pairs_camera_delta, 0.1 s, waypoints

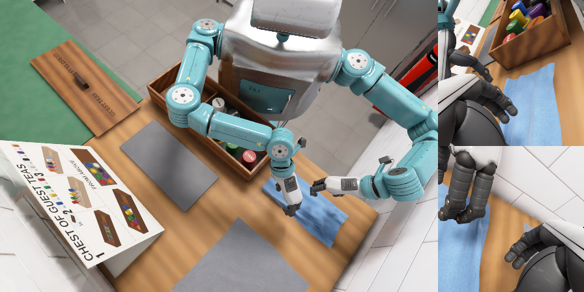R 203 163 773, -4 43 90, 36 85 -39, 48, tips 15 16 124, 21 78 125, 4 79 125. L 340 147 786, -3 44 90, 99 16 -4, 48, tips 15 -15 124, 21 -78 125, 4 -78 125. Base. Camera 844, 3 -43 -90

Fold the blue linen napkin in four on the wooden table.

R: position x=+10 y=+12 z=+0 rotation rx=+0.2 ry=-2.8 rz=-5.9 thumb thumb_x=+0 thumb_y=+0 thumb_z=+0 index index_x=+0 index_y=-1 index_z=+0 middle middle_x=+0 middle_y=+0 middle_z=+0 | L: position x=-1 y=-8 z=+9 rotation rx=+0.2 ry=+3.4 rz=+6.7 grip=+1 thumb thumb_x=+0 thumb_y=+0 thumb_z=+0 index index_x=+0 index_y=+0 index_z=+0 middle middle_x=+0 middle_y=+0 middle_z=+0 | base forward=+0 left=+0 turn_left=+0.0
